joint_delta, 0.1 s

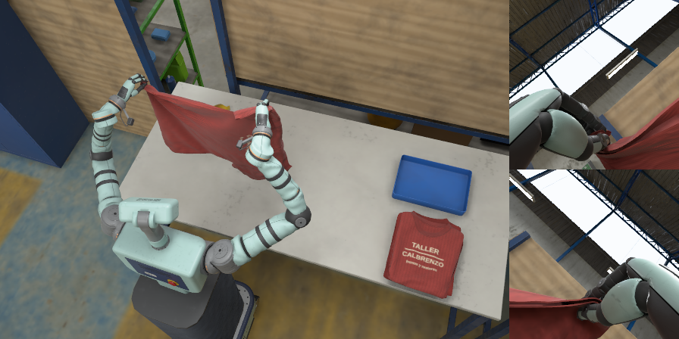R joints 92 70 -20 98 78 -81 58, 497 -246 1621, 84 17 -51, 50 11 86, 0, tips 13 32 106, 18 42 105, 3 40 105. L joints 80 56 -1 105 73 -90 53, 498 239 1585, 84 -23 -49, -47 13 -87, 0, tips 15 -34 103, 17 -48 105, 4 -47 105. Torso joints 356. Base. Camera -407 -667 2877, 45 25 -86, 34 -93 -9

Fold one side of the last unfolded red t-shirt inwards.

R499525509537522479531501t502521492i499487494m501495497 L487523512544527474539499t500489496i500511496m500503498 B500500500
